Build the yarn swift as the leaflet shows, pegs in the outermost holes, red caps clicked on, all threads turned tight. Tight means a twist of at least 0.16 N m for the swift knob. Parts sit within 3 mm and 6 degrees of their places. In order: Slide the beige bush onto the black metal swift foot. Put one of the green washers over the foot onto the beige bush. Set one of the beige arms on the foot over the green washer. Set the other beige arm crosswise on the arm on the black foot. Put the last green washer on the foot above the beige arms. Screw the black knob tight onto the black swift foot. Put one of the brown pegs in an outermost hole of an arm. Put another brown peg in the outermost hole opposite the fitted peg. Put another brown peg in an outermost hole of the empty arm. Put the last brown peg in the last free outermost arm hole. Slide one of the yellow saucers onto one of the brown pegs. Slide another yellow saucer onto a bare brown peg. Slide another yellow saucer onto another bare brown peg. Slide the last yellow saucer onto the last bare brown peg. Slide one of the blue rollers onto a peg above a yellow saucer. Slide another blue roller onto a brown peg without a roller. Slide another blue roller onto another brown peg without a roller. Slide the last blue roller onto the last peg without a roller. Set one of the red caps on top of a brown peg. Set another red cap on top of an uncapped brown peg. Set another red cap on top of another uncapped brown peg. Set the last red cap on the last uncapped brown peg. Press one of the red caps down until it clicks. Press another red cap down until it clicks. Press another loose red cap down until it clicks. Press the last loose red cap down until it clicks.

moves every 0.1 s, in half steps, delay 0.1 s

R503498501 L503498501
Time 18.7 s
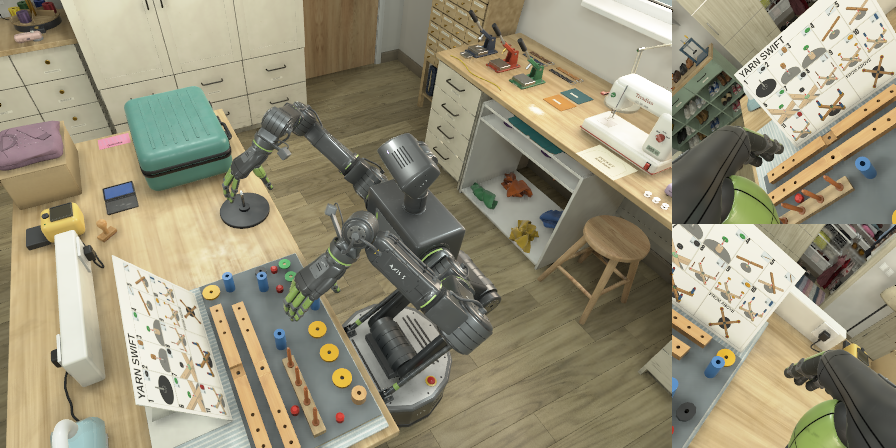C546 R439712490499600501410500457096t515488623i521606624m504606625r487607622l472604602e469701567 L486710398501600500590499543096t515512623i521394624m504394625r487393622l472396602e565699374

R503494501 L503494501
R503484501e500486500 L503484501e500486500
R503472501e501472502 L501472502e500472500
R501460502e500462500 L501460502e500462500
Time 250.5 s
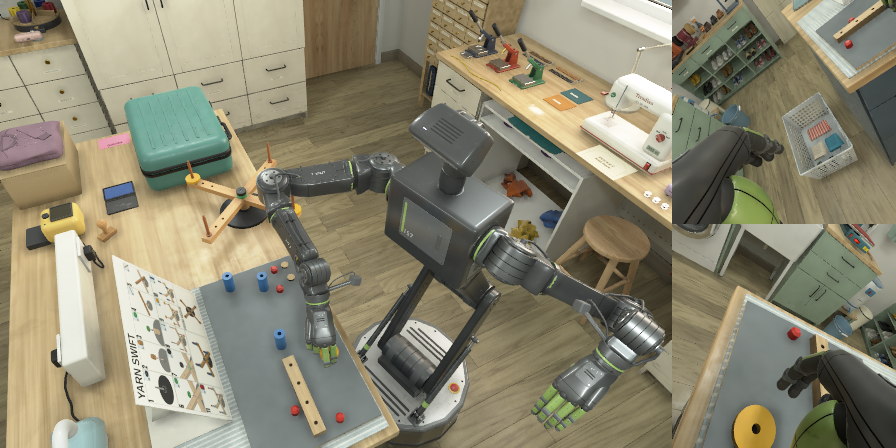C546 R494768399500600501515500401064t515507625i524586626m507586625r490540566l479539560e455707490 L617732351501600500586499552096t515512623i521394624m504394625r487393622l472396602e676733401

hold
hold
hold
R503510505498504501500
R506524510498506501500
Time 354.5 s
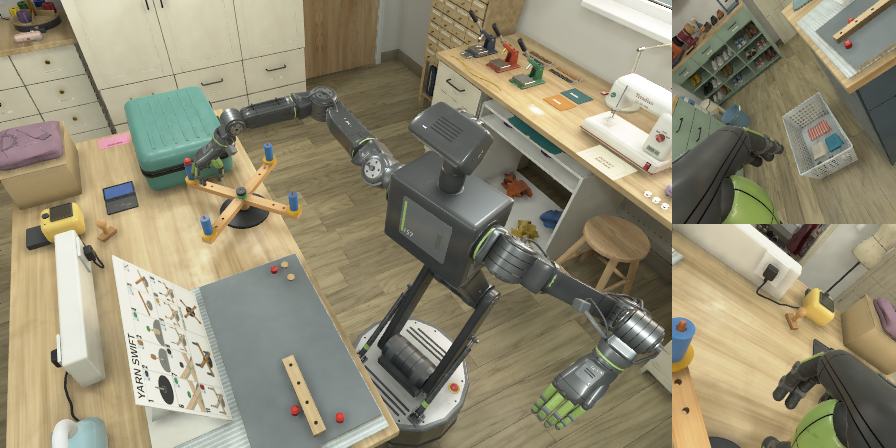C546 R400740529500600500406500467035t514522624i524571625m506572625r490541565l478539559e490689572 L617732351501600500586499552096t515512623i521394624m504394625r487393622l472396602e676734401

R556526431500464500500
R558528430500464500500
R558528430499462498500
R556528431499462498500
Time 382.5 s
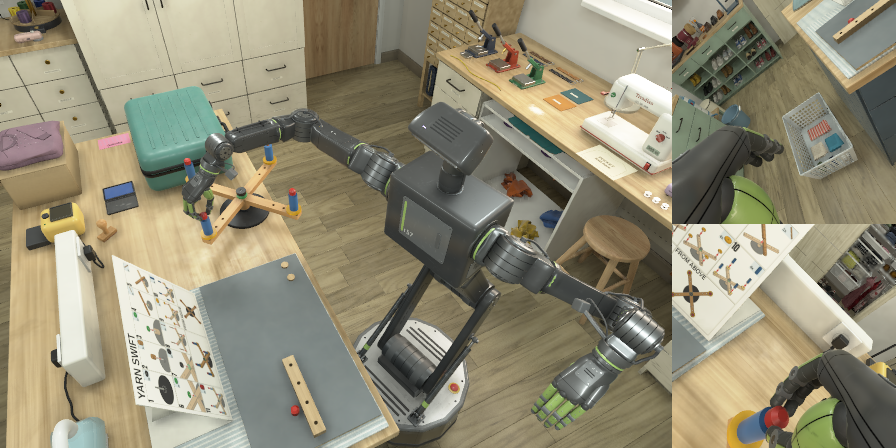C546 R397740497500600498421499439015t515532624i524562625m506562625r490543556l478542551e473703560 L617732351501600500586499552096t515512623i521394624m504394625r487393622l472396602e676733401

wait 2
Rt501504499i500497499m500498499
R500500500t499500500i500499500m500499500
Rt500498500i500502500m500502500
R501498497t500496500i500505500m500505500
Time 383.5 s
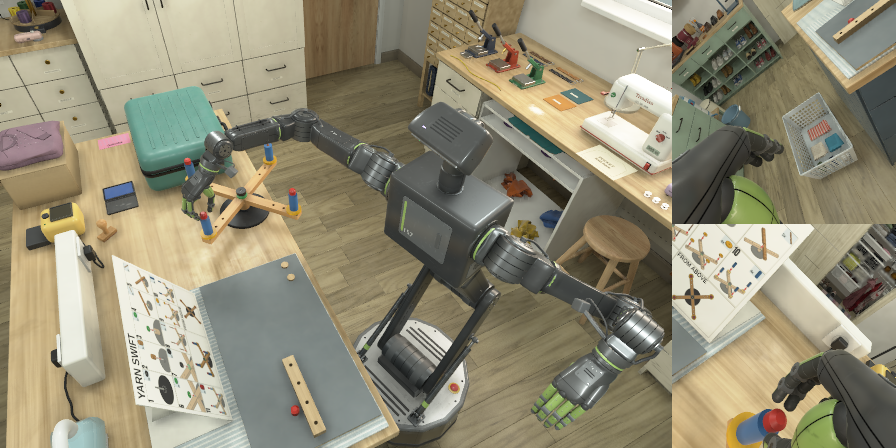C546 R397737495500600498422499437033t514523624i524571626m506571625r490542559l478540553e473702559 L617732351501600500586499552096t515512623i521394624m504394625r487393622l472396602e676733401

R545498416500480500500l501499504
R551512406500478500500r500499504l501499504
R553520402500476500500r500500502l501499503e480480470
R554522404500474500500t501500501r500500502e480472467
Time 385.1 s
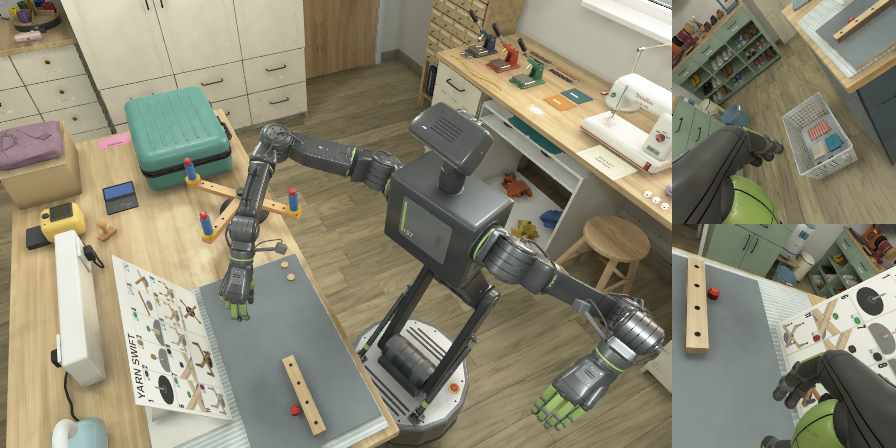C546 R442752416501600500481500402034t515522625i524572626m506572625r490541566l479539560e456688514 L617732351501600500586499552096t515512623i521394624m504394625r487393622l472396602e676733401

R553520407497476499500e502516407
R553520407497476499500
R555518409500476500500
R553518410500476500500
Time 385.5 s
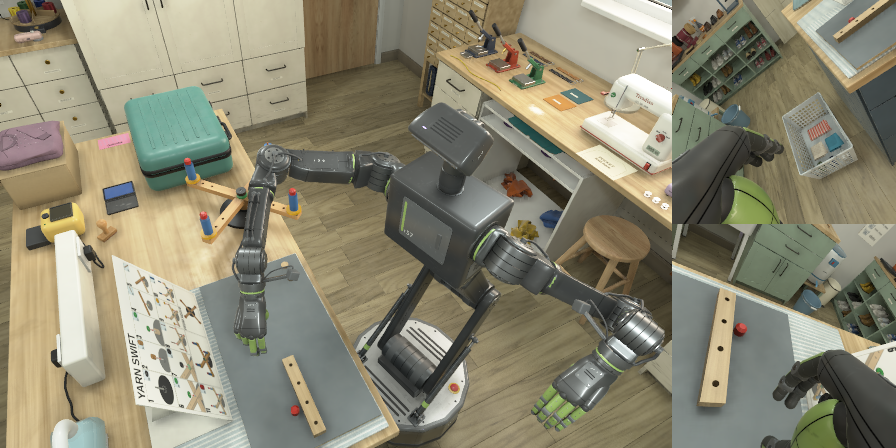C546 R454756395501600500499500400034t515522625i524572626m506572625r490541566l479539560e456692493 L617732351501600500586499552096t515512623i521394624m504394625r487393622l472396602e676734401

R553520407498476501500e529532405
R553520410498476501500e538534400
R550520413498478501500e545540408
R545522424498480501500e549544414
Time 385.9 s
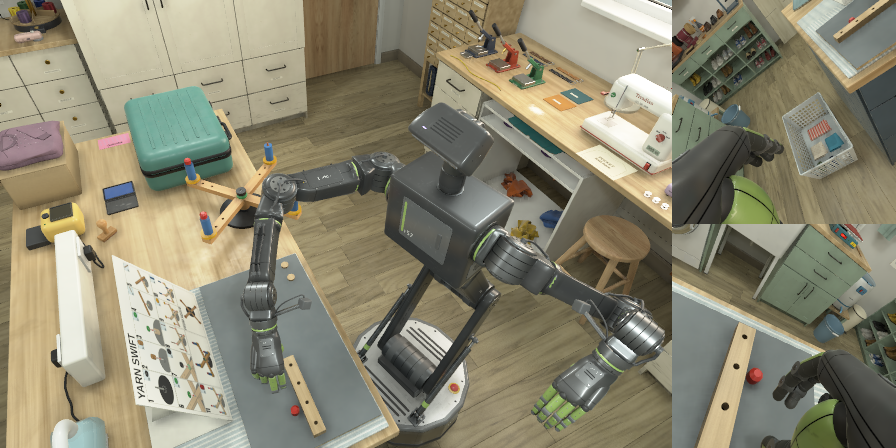C546 R467762371501600501520501402034t515522625i524572626m506572625r490541566l479539560e465702466 L617732350501600500586499552096t515512623i521394624m504394625r487393622l472396602e676733401

R534524444498484501500e543536436
R520524467498490501500
R509514488
hold
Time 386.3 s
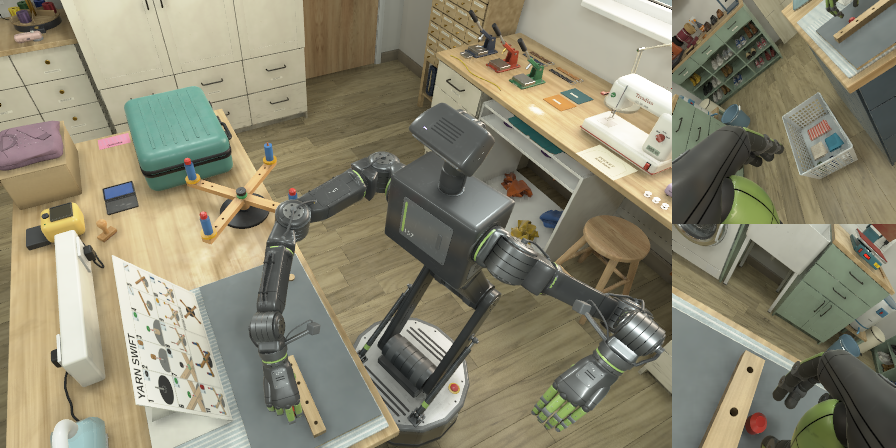C546 R474766360500600500530500405034t515522625i524572626m506572625r490541566l479539560e471708457 L617732350501600500586499552096t515512623i521394624m504394625r487393622l472396602e676733401

hold
hold
hold
hold
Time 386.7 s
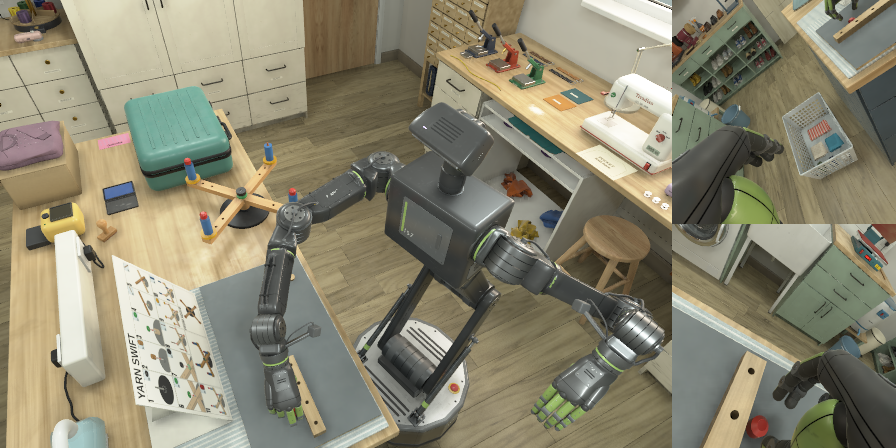C546 R474767360500600500530500405034t515522625i524572626m506572625r490541566l479539560e472708457 L617732351501600500586499552096t515512623i521394624m504394625r487393622l472396602e676733401

R499496503
R499496505
hold
hold
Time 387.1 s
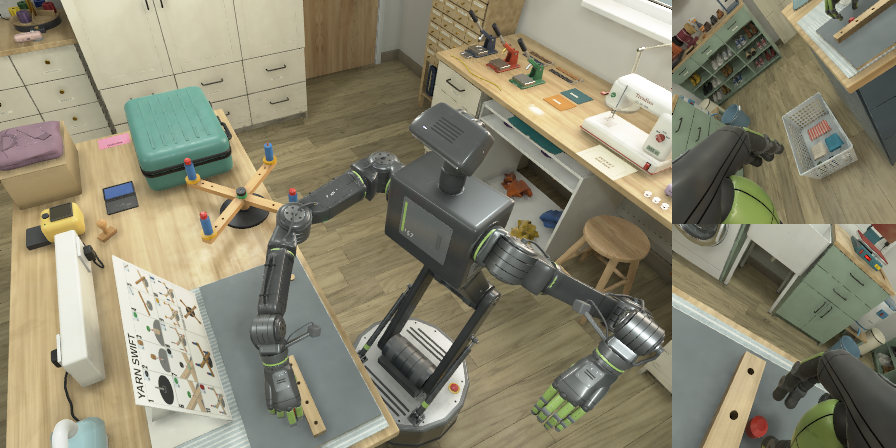C546 R474767360500600500530500405034t515522625i524572626m506572625r490541566l479539560e471708457 L617732351501600500586499552096t515512623i521394624m504394625r487393622l472396602e676733401

hold
R504508507500498500500
R506520510
R504528507500498500500
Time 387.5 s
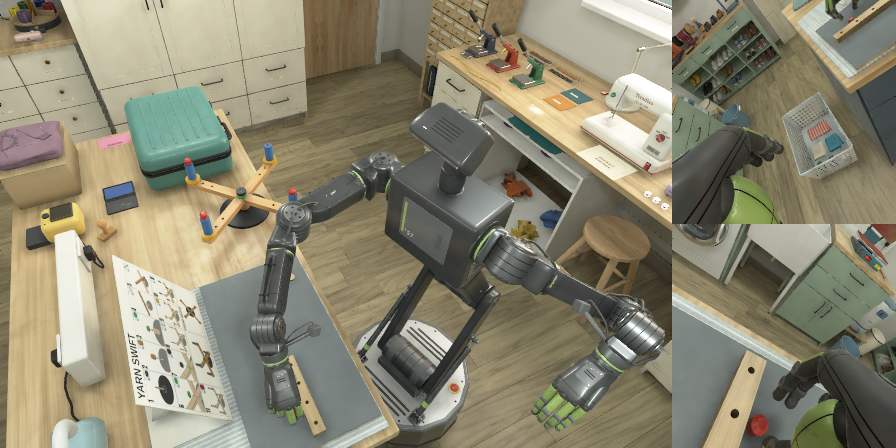C546 R474769361500600500531500405034t515522625i524572626m506572625r490541566l479539560e471709457 L617732351501600500586499552096t515512623i521394624m504394625r487393622l472396602e676733401

R500530504
R500526504
R500516504
R502506503
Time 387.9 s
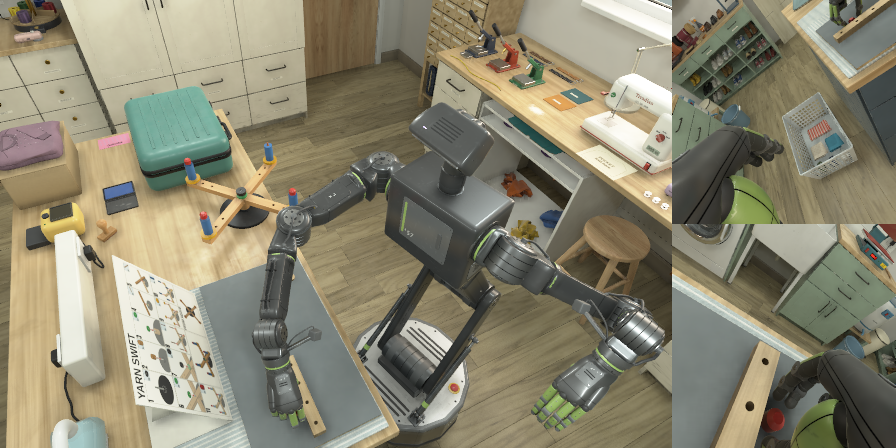C546 R474774361500600500531500405034t515522625i524572626m506572625r490541566l479539560e471712457 L617732351501600500586499552096t515512623i521394624m504394625r487393622l472396602e676733401

hold
hold
hold
R498498501t500513500i500487500m500489501
R498500501
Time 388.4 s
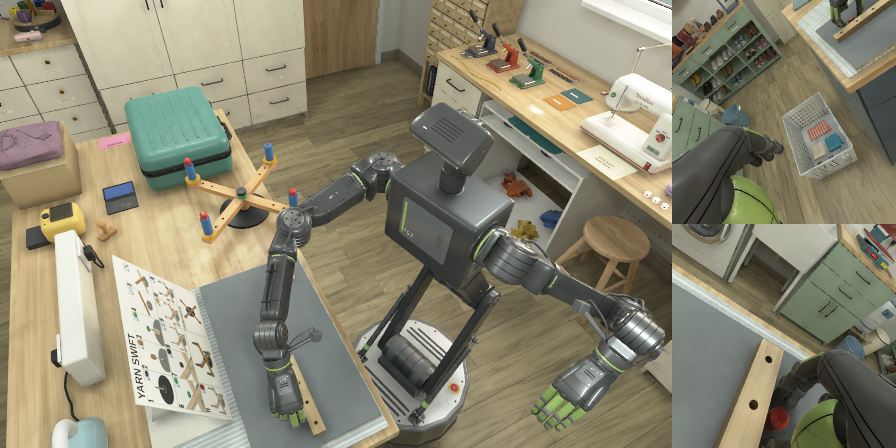C546 R475775361500600500531500405034t515522625i524572626m506572625r490541566l479539560e471713457 L617732351501600500586499552096t515512623i521394624m504394625r487393622l472396602e676733401

R498500501t500509500i500491500m500488500
Rt500501499i499498499
Rt501506498i499495499m500499499
R500496504t501512496i499494498m500498498r500500498l500500498
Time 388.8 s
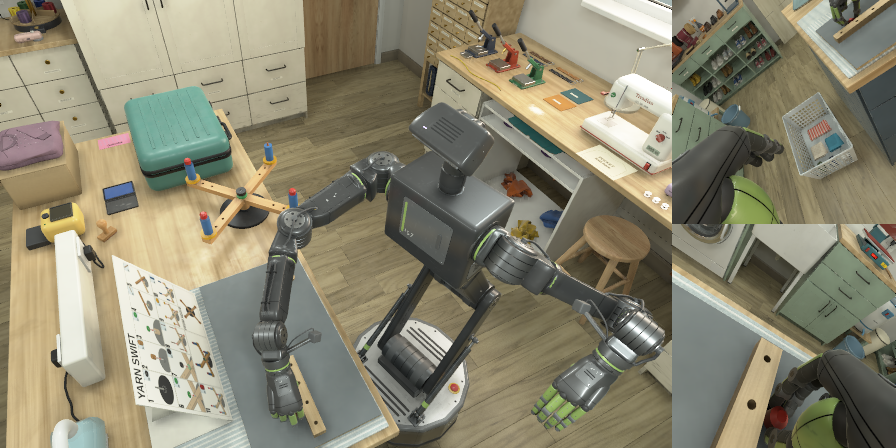C546 R474776361500600500531500405016t515530625i524562626m507560626r490541566l479539560e472713457 L617732351501600500586499552096t515512623i521394624m504394625r487393622l472396602e676733401

R500482504r500500497l501500497
R499464505t501510497
R495446522500504500500r500500497l501501497e480458521
R491438543500510500500i499493498r500500497e467442541
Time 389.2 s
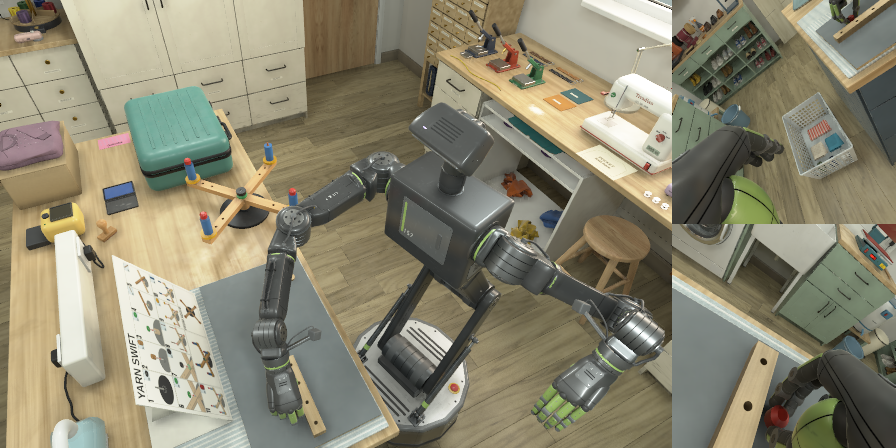C546 R474771361500600500531500405014t514532624i524562626m507561625r490541563l479539557e469709459 L617732350501600500586499552096t515512623i521394624m504394625r487393622l472396602e676733401

R482448571500518500500e455438572
R478468595500524500500t502511497m499496498r500500497l500500498e453440592
R475478609500526500500t502512497i498492498m499495498l500500498e459440602
R477480610499526498500r500501497l500500498e470446600
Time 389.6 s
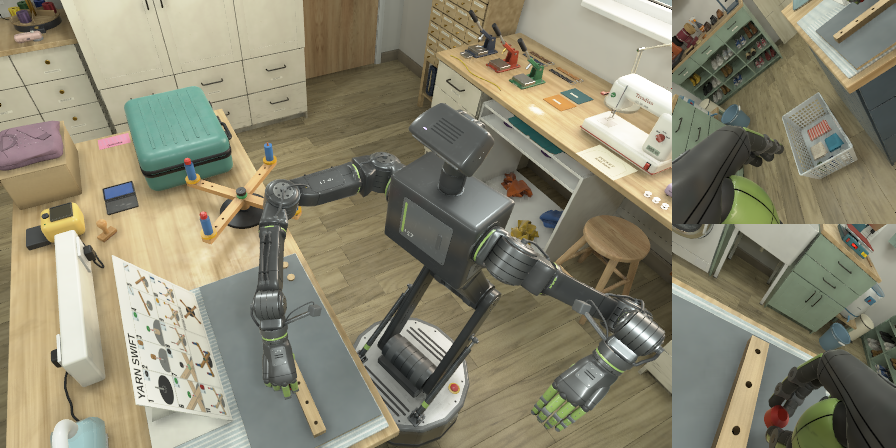C546 R470762375499600500519500402014t515532624i525562626m506561625r490541560l479540554e462698473 L617732351501600501586499552096t515512623i521394624m504394625r487393622l472396602e676734401

R481482607501526497500l500501498e481450596
R480482606502524499500r500501498e488458596
R478480607502524499500r500501498e495462599
R479482608502526499500e498476602
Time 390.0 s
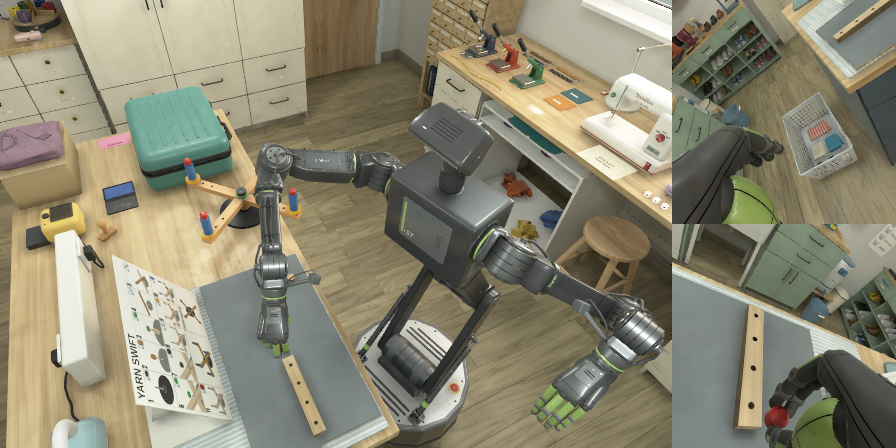C546 R465759399500600499500499400014t515532624i524562626m506561625r490541557l478541552e457687495 L617732351501600500586499552096t515512623i521394624m504394625r487393622l472396602e676733401

R479482608502526499500e500502608
R476482608503526501500e505516612
R475482609501526502500e514516613
R476482608502526499500e522526613
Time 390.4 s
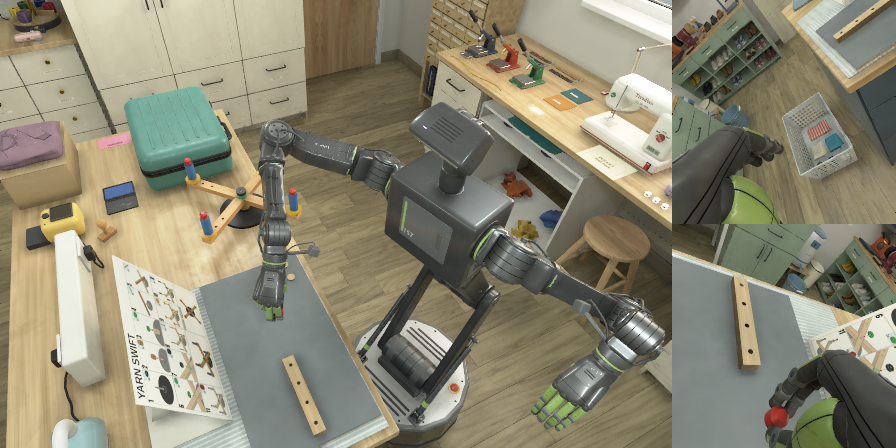C546 R460754425500600499478499403014t515532624i524562626m506561625r490542556l478541551e458687526 L617732351501600500586499552096t515512623i521394624m504394625r487393622l472396602e676733401

R478482607502526499500e529540613
R479482608503526501500
R477482610503526501500
R477482610503526501500
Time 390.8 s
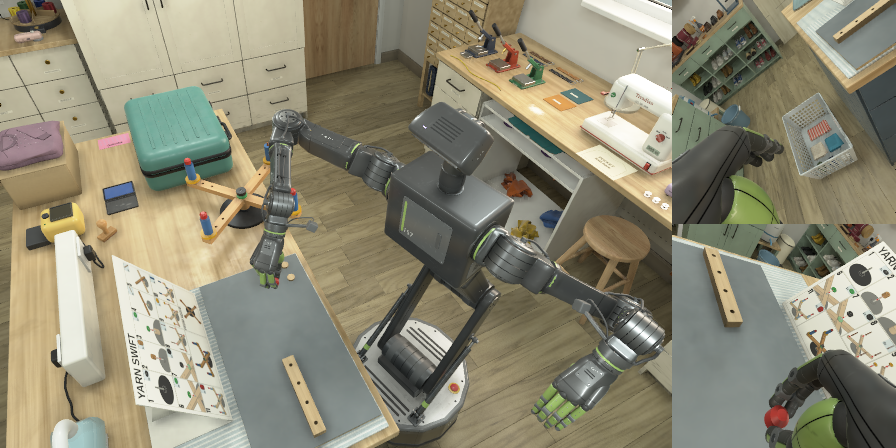C546 R456751445500600499461499408014t515532624i524562626m506561625r490542556l478541551e464694544 L617732351501600500586499552096t515512623i521394624m504394625r487393622l472396602e676733401

R479484608502526499500
R479484608502526499500i498491497m500496499r499501500l500501499
R479484608504526500500
R479482608504526500500
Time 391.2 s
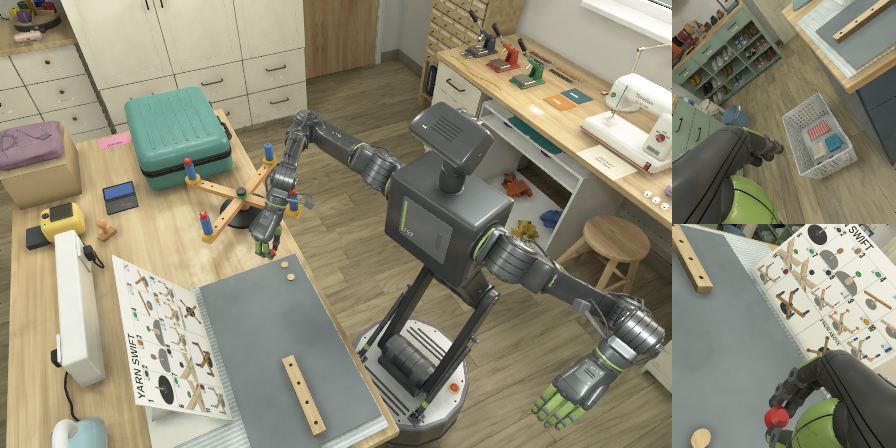C546 R452748469500600498443499418014t515532624i524561626m506561625r490542556l478541551e478708565 L617732351501600500586499552096t515512623i521394624m504394625r487393622l472396602e676733401

R479482608503526498500e571572544
R480482610502526499500e571570532
R482482609502526499500e566560523
R482482609503526498500e561548519
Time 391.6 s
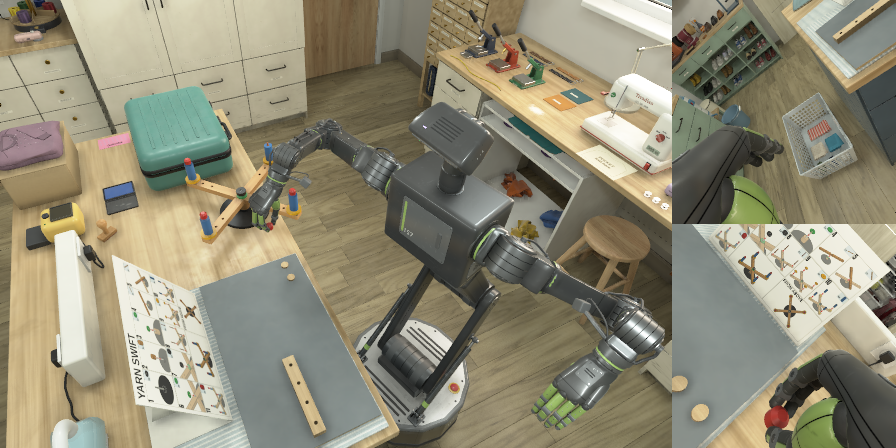C546 R448744492500600499428499431014t514532625i524561626m506560625r490543556l478542551e494723575 L617732351501600500586499552096t515512623i521394624m504394625r487393622l472396602e676733401

R482484609503526498500e555540514
R482482609504526500500e547530509
R483482611504526500500e542524507
R483480611502526499500e536518506
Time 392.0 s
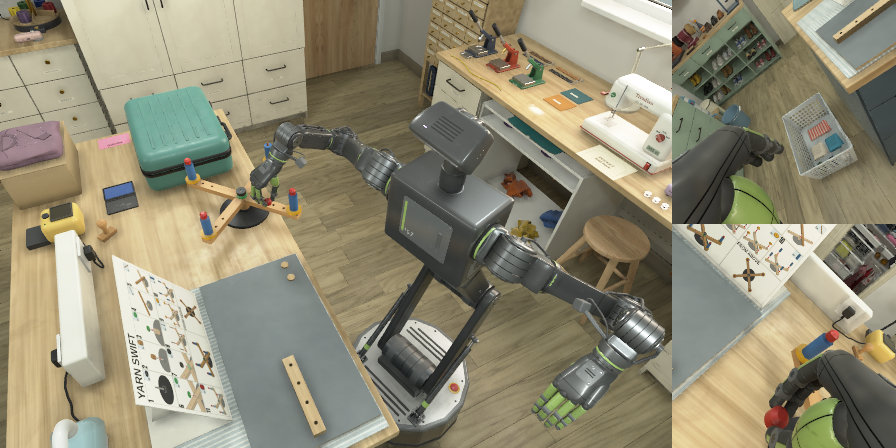C546 R444740519500600499414499449014t514532625i524561626m506560625r489543556l478542551e509734578 L617732351501600500586499552096t515512623i521394624m504394625r487393622l472396602e676733401

R484482608502526499500e528512504
R484482608502526499500e524506504
R485482607502524499500e519502505
R487482606502524499500e515498505
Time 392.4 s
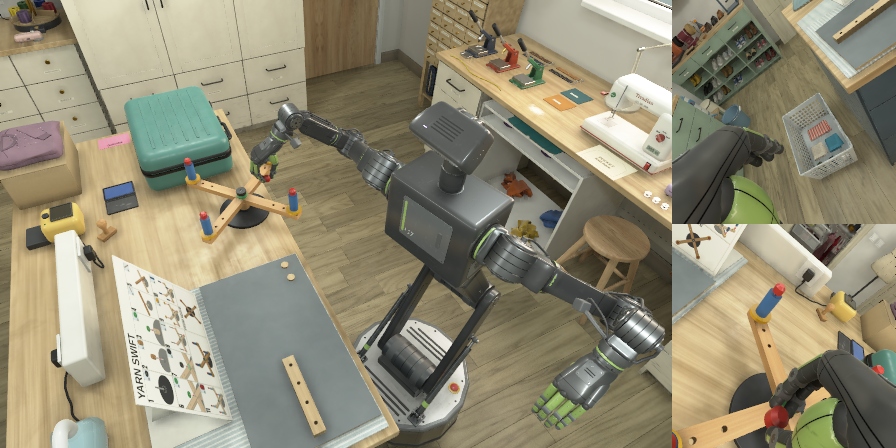C546 R441737540500600499406500465014t514532625i524561626m506560625r489543556l478542551e514736579 L617732351501600500586499552096t515512623i521394624m504394625r487393622l472396602e676733401

R486482604503526501500e509494504
R486482604503526501500e505492504
R487482606502526499500e501486506
R486482604502526499500e497484507
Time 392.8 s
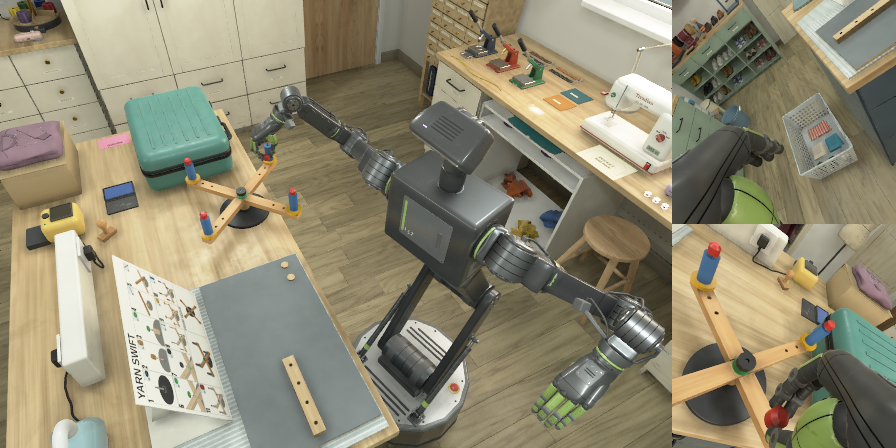C546 R438733567500600499401500486014t514532625i524561626m506560625r489543556l478542551e516735580 L617732351501600500586499552096t515512623i521394624m504394625r487393622l472396602e676733401

R487484599503524501500e494480506
R488488589503522501500e495486503
R491498566503518501500
R493508542503512501500
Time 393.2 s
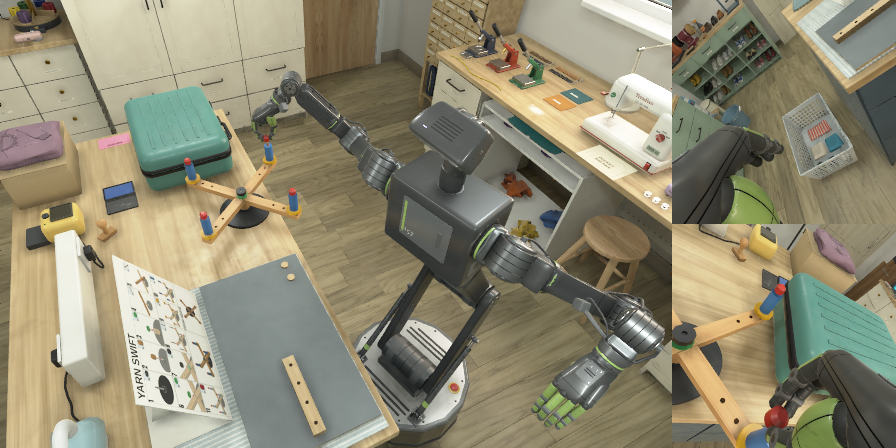C546 R436730586500600499400500502014t514532625i524561626m506560625r489543556l478542551e515732581 L617732351501600500586499552096t515512623i521394624m504394625r487393622l472396602e676733401

R495508519
R498502504
hold
hold
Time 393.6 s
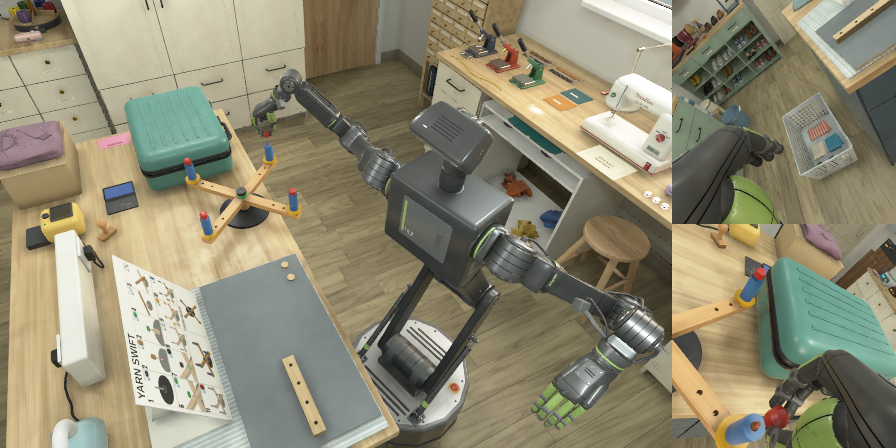C546 R435732592500600500400500507014t514532625i524561626m506560625r489543556l478542551e515731581 L617732351501600500586499552096t515512623i521394624m504394625r487393622l472396602e676733401

hold
hold
R499498494
hold
hold
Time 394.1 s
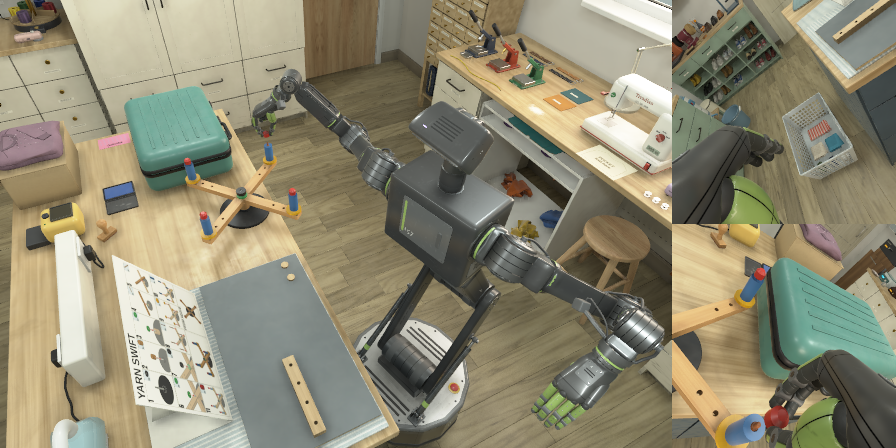C546 R435732592500600500400500507014t514532625i524561626m506560625r489543556l478542551e515731581 L617732351501600500586499552096t515512623i521394624m504394625r487393622l472396602e676733401

R498500497
hold
hold
R501506497498500504500
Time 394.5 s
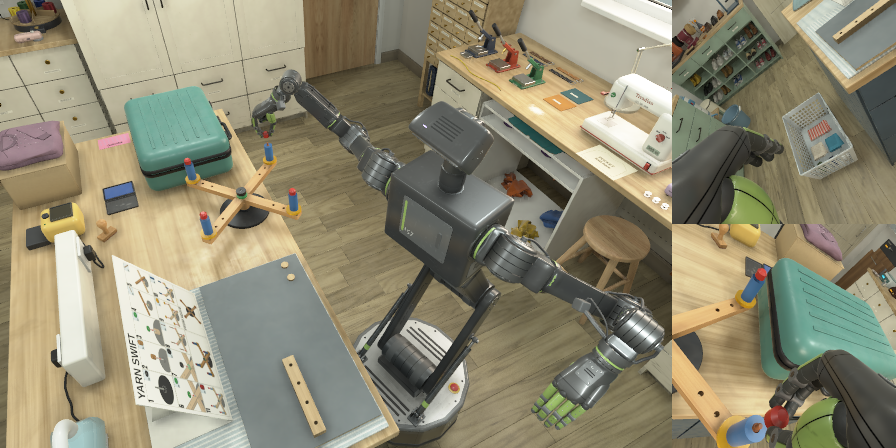C546 R435732592500600500400500507014t514532625i524561626m506560625r489543556l478542551e515732581 L617732351501600500586499552096t515512623i521394624m504394625r487393622l472396602e676733401

R505518497497500507500
R505522497497500507500
R502518496499500505500
R501512497
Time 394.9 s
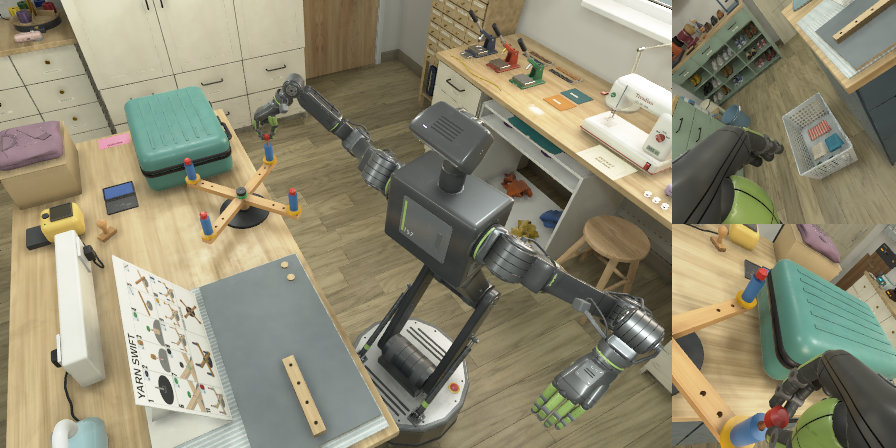C546 R436736591496600498400496507014t514532625i524561626m506560625r489543556l478542551e519736580 L617732351501600500586499552096t515512623i521394624m504394625r487393622l472396602e676733401

hold
hold
R498498497
hold
hold
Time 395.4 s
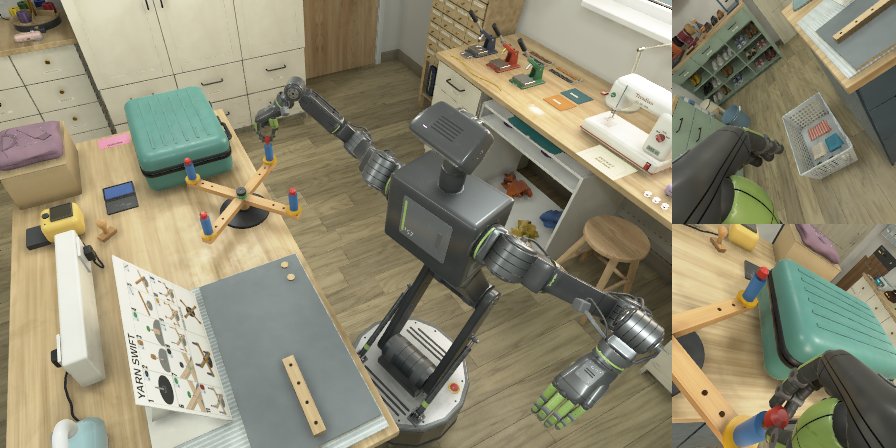C546 R436737591495600498400495507014t514532625i524561626m506560625r489543556l478542551e519736580 L617732351501600500586499552096t515512623i521394624m504394625r487393622l472396602e676733401

R500498500
R500500500
R500504500
R499508498
R499510498
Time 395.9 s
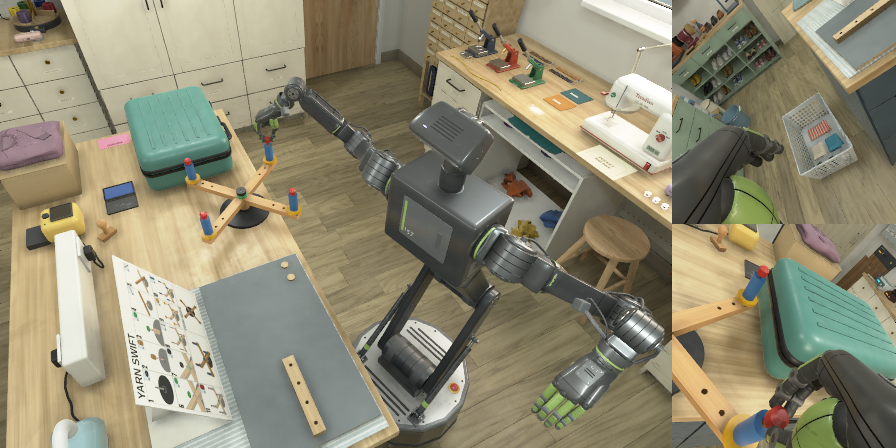C546 R436738592495600498400495507014t514532625i524561626m506560625r489543556l478542551e520736580 L617732351501600500586499552096t515512623i521394624m504394625r487393622l472396602e676733401

R499510498
R499508498
R499504498
R499502498
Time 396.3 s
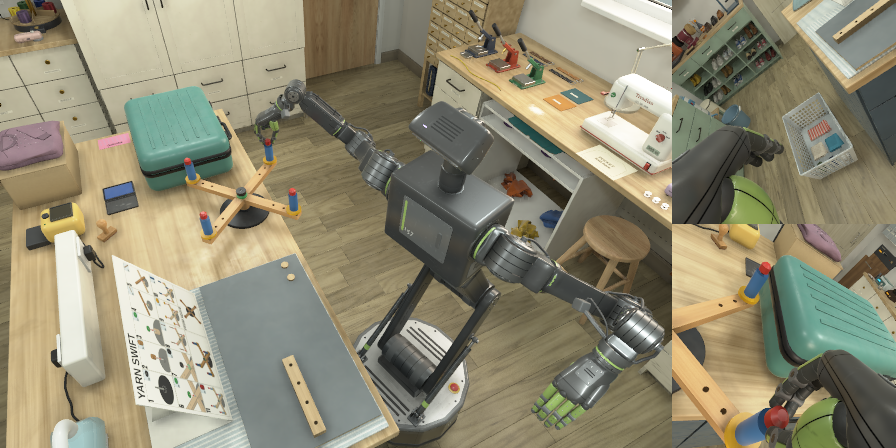C546 R436740592495600498400495507014t514532625i524561626m506560625r489543556l478542551e521738580 L617732351501600500586499552096t515512623i521394624m504394625r487393622l472396602e676733401

hold
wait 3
Li501500500r500508501l500501501
Li502500500m501500500r500538496l502520507
Li502500500m502500500r502563471l505552498
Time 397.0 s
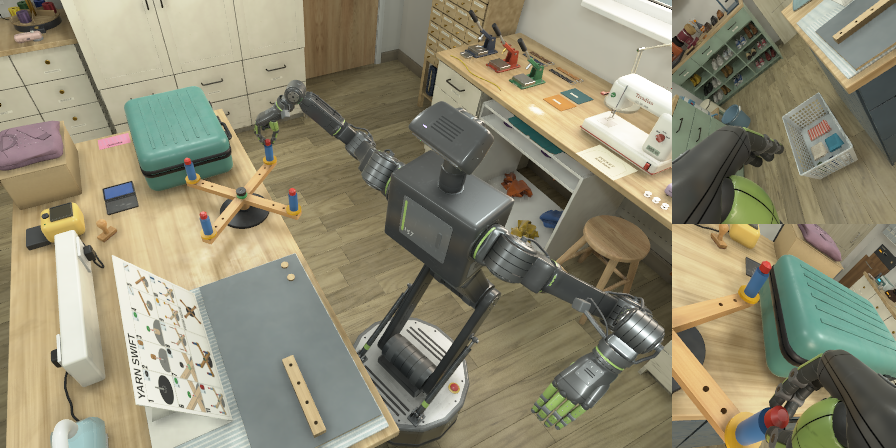C546 R436740592495600498400495507014t514532625i524561626m506560625r489543556l478542551e521738580 L617732351501600500586499552096t515512623i522395624m504394625r487399622l472397603e676733401

Lr502553451l507562471
Lr502525452l505540452
Lr501504474l502513464
Ll500499483
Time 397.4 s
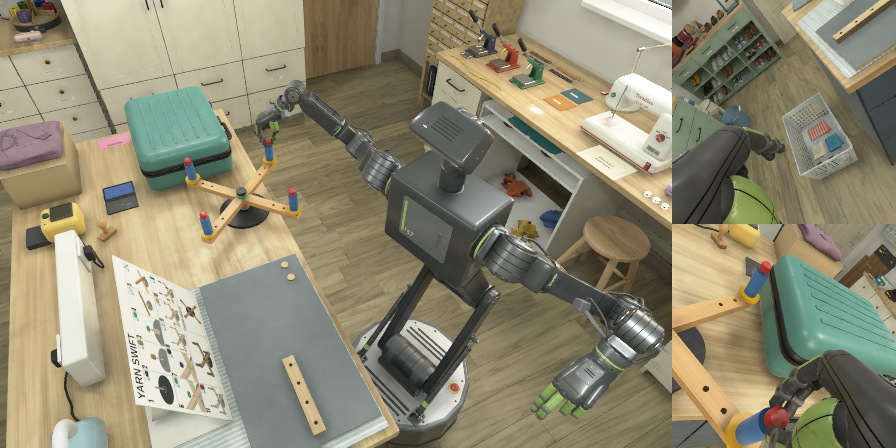C546 R436740592495600498400495507014t514532625i524561626m506560625r489543556l478542551e521738580 L617732351501600500586499552096t515512623i523394624m506394625r490460576l479462577e676733401

Lr500500498
Rt501506498i499495498m500499499 L487500494t500489501i500515501m500512500r500500498l500499497
R500500496t500499500i500499500m500499500 L462498488500502500500t500488501
Rt500498500i500502500m500502500 L436498480500506500500t500486501i501512500m500512500
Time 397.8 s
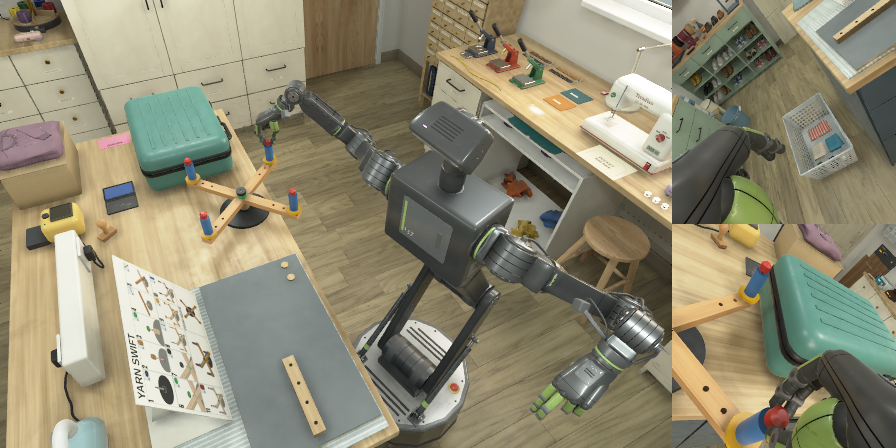C546 R436740592495600498400495507014t514532625i524561626m506560625r489543556l478542551e521738580 L616732351501600500586499552096t515510624i523399625m506397625r490460567l478461560e676733400

Rt500496500i500504500m500504500 L413498473500508500500t500488500i501511500m500512500e483466438
R499494498t500493500i500509500m500509500r500499502l500499501 L397498469500508500500t500488500i500512500m500512500e475458424
R499488498t501494500i500508500r500498504l501497503 L393496469500508500500t500488500i500512500m500512500e468448421
R499484498t501497500i500504500r500499503l500499504 L392498472500508500500t500489500i500512500m500512500e462444422
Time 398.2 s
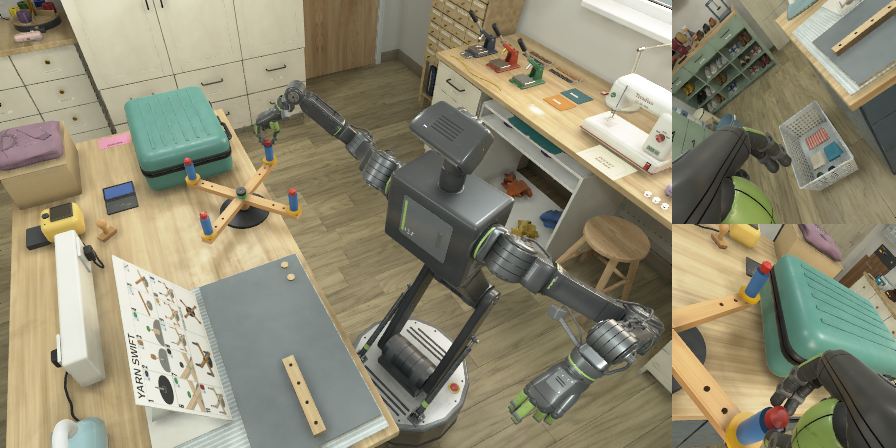C546 R436740591495600498400495507023t514527625i524566626m506565625r490543557l478542551e521738580 L598732346501600500588499547062t515492624i524417626m506414625r490460566l478461560e672725387

R499482498m500501500r500499506l501499503 L390496473499510503500t500490500i500511500m500512500e454444425
R499482498l501499506 L388496474499510503500t500491500i500506500m500507500
R499480498r500499505 L389496476498508501500t500496500i500503500m500505500
R499480498500496500500r500500502 L389498478498508501500t500497500i500501500m500504500
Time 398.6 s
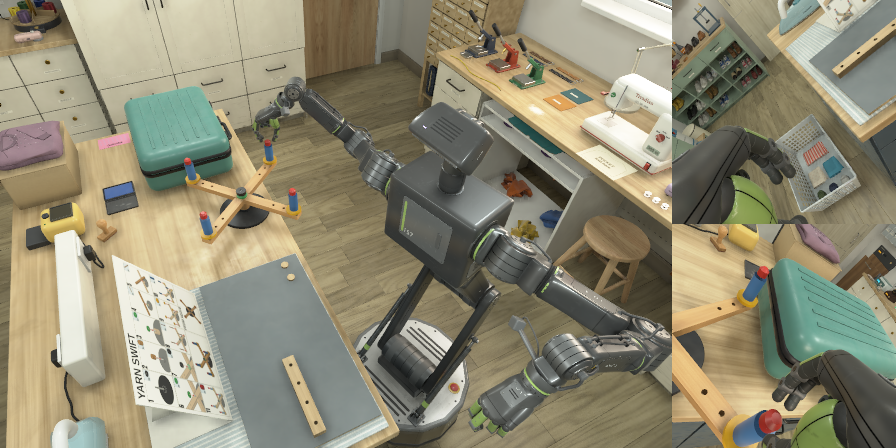C546 R436737591495600498400495507031t515524625i524570626m506570626r490541563l478539556e520736580 L575731340501600501591499541035t515480625i524431626m506428625r490460566l478461560e662712370

R497482499501486497500i500499500r500500502 L386498482501510502500t500498499i500503499m500502499
R497482499502478496500 L387498487501510502500t501485497i499508498m500507498r500499498l501500498
R498480497501476497500 L387496491498510501500t500495499i500502499m500502499r500499500l501500500e412448455
R501480497501478497500 L387496496498510501500t501488497i499505499m500506498r500500498l501500498
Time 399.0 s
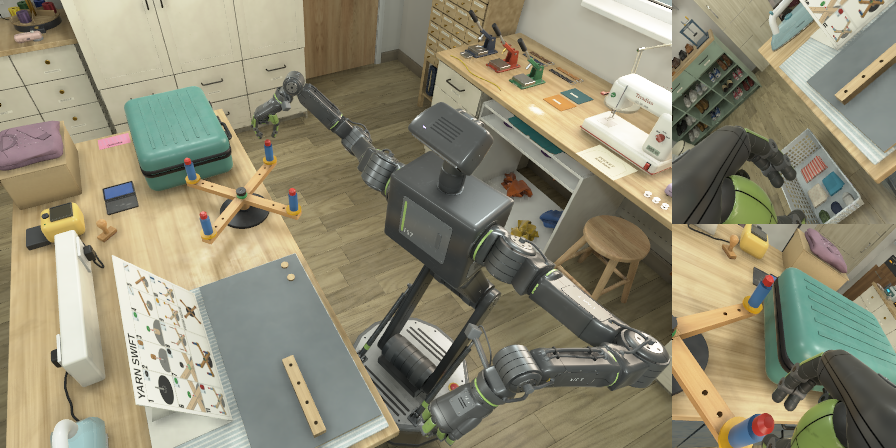C546 R436733592497600499400497495030t515524625i524569626m506570626r490540566l479539559e516732581 L547731337502600501594498533020t516470623i523436624m506434624r490460565l479461559e640697354

R500480500501478497500 L389494502499510503500t499506501i500495501m501497501r500500501l500500501
R499482498502478496500 L390496508499510503500t499507502
R501480497502478496500e476482498 L391496512499510503500i501495501m500496502
R502484499501482497500 L391496521501512502500t500503501
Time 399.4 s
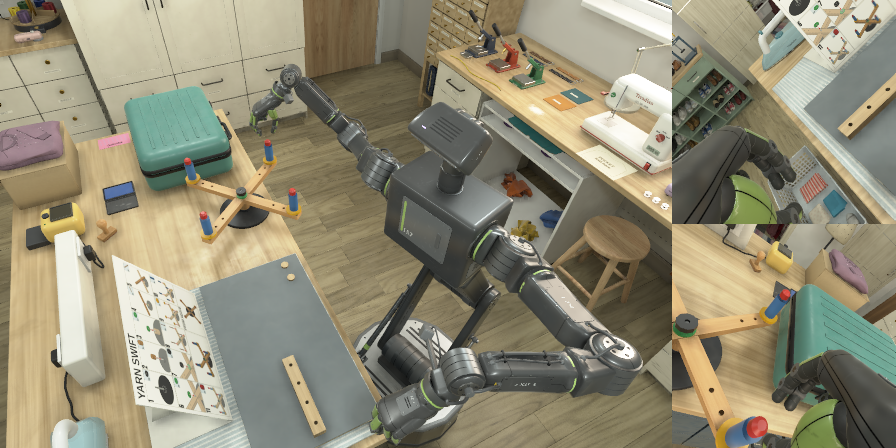C546 R435729591499600499402499481030t515524625i524569626m506570626r490540566l479539559e513729581 L526730338501600500596499527024t515472623i523433625m507433625r490460565l479461559e623691349

L393496528501512502500
R502496499 L397496534498512501500
L401496541498512501500e403484510
L405494548499510503500e407484516
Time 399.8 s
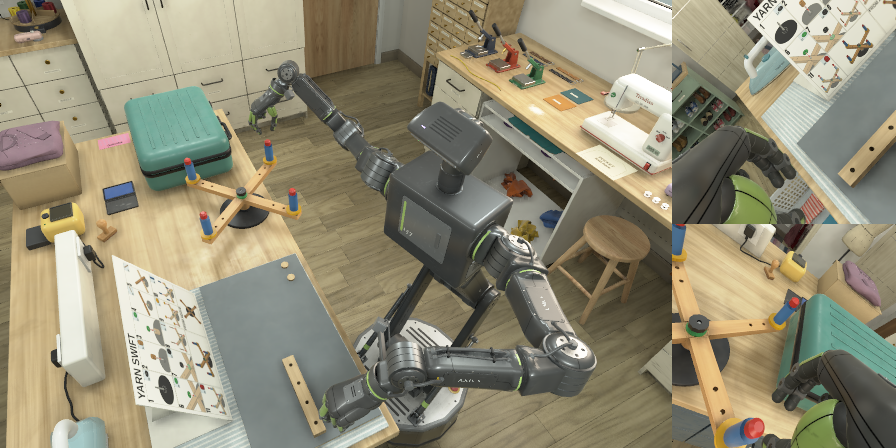C546 R435727591500600500404500473030t515524625i524569626m506570626r490540566l479539559e511727581 L499730345502600500599498517028t515475624i524432625m506432626r490460566l479461560e595687349

L407496554501510502500e406490522
L410496559501510502500e409496527
L413494564499512503500e410496533
L417496567498512501500e412498539
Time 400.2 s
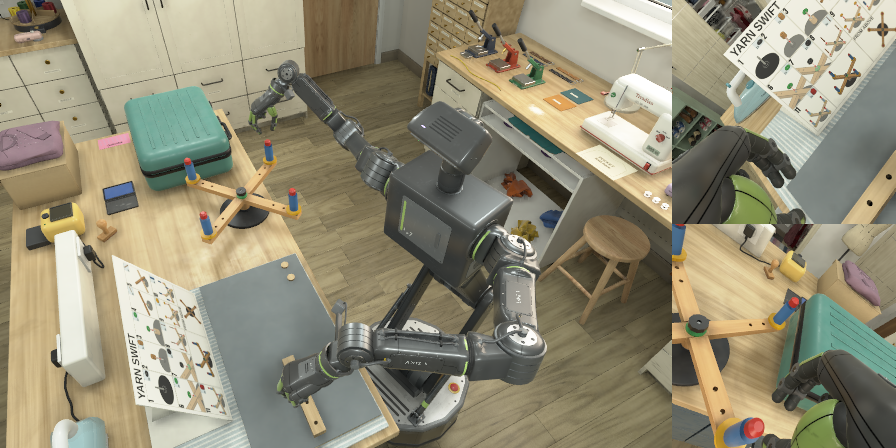C546 R435727591500600500404500473030t515524625i524569626m506570626r490540566l479539559e511727581 L480730356501600501600499510028t515475624i524432625m506432626r490460566l479461560e580685353

L419496570500510500500e411500547
L421496571501510502500e416504551
L428496567499510503500e424506553
L441496557498508501500e433506552
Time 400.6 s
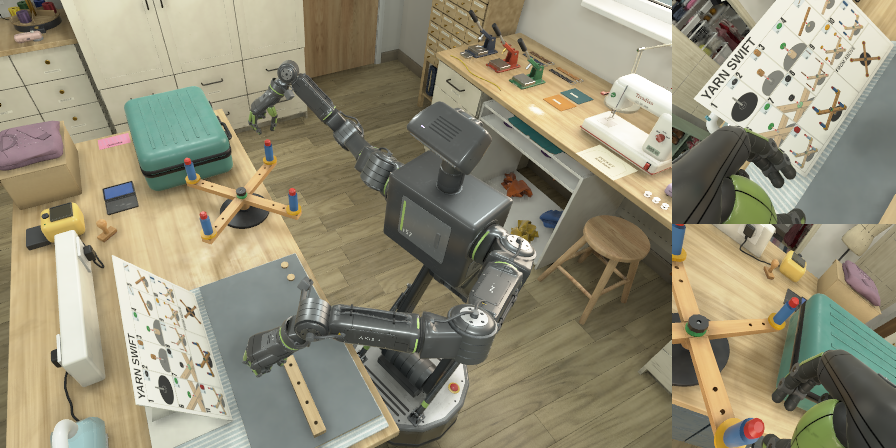C546 R435728591501600500404500473030t515524625i524569626m506570626r490540566l479539559e511727581 L461729371501600501600499501028t515475624i524432625m506432626r490460566l479461560e560686363

L458496542500506500500e451504543
L476496526501504502500
hold
L502498499
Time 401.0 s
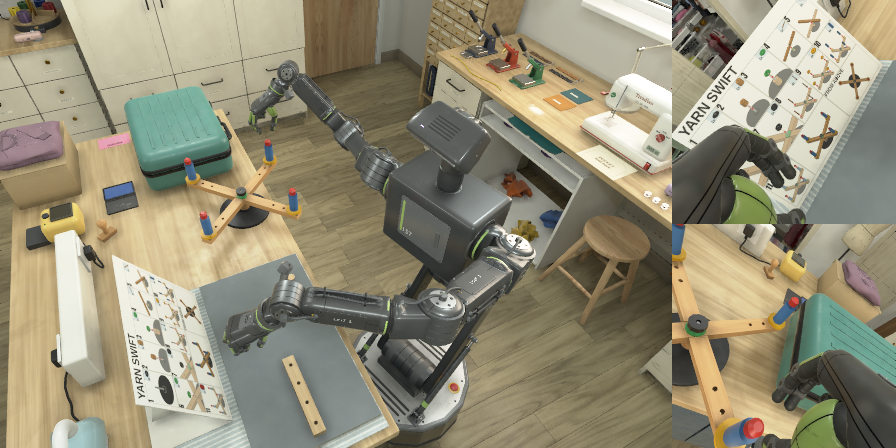C546 R435728592501600500404500473030t515524625i524569626m506570626r490540566l479539559e511727581 L450729381501600500600499496028t515475624i524432625m506432626r490460566l479461560e550687372

hold
hold
hold
hold
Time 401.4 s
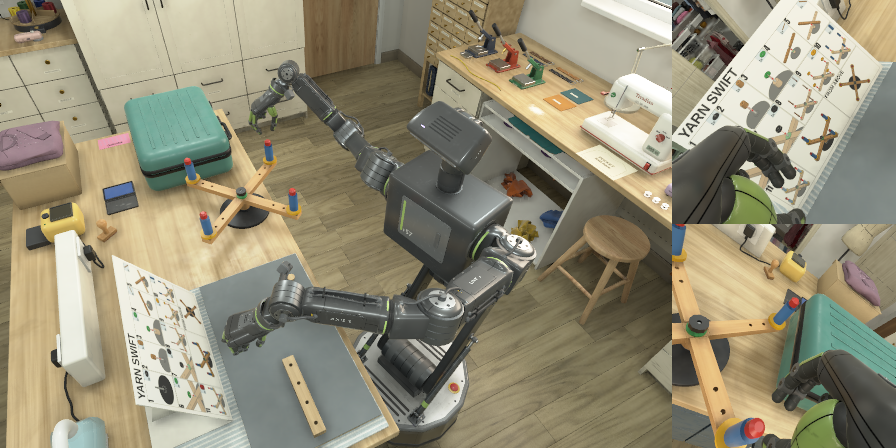C546 R435727591500600500404500473030t515524625i524569626m506570626r490540566l479539559e511727581 L450729381501600500600499496028t515475624i524432625m506432626r490460566l479461560e549687372

R505498501 L504498500
R507496503 L506498499
hold
hold
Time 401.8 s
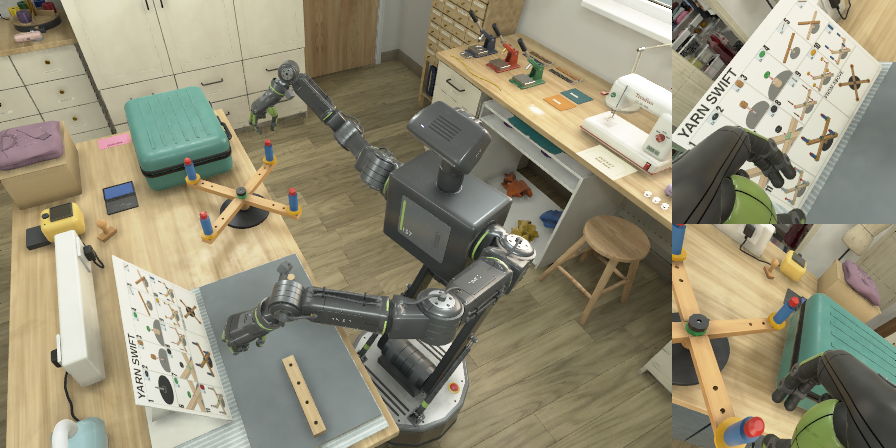C546 R435727592501600500404500473030t515524625i524569626m506570626r490540566l479539559e511727581 L450729381501600500600499496028t515475624i524432625m506432626r490460566l479461560e550687372

hold
R503498498
R502498496
R503498493 B500498499
R504496491 B500497497
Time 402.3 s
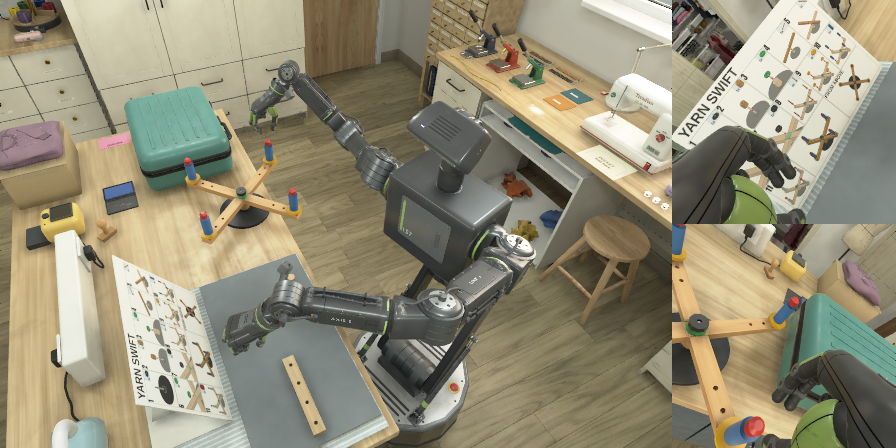C546 R435727591501600500404500473030t515524625i524569626m506570626r490540566l479539559e511727581 L450729381501600500600499496028t515475624i524432625m506432626r490460566l479461560e549687372

R503498489500498500500 B500496496
R501500486 B499496496
R500498481500498500500 B499494495
R503496477501498502500 B500493494
